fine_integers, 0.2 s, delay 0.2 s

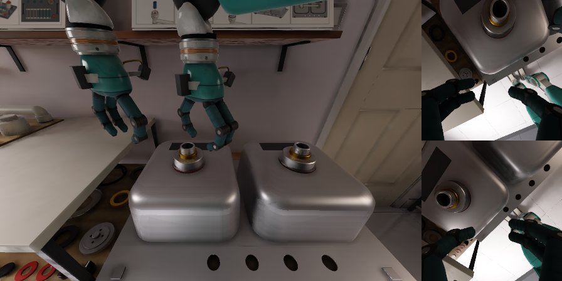R 459 15 117, 0 -1 -100, -71 -70 1, 52, tips 0 -35 132, 12 34 133, -12 34 134. L 457 173 128, 1 0 -100, -57 -82 -1, 52, tips 0 35 133, 12 -34 133, -12 -34 133. Base. Head 0 30. Camera 198 -1 268, 87 0 -50, 0 -100 0
45892,1524,11719,28928,-12048,84,5150,0,-3462,13217,1151,3386,13319,-1152,3410,13355,45716,17279,12842,-29941,9301,-175,5169,0,3478,13258,1152,-3410,13326,-1151,-3392,13301,0,0,0,0,5219

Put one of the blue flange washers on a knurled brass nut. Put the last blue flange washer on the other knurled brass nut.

45895,1597,11717,28920,-12044,89,5143,0,-3461,13238,1152,3457,13347,-1152,3390,13318,45717,17357,12819,-29950,9301,-177,5218,0,3508,13267,1151,-3384,13303,-1151,-3453,13303,-344,3201,1,-1,5218
